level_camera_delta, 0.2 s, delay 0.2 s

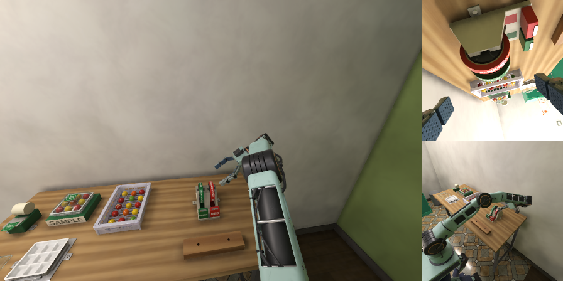R 38 483 641, -79 60 -12, 15 0 -99, 126. Base. Camera 1508, 0 41 91, 100 0 0

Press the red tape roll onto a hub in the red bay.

R501498501500500500500 B500500500
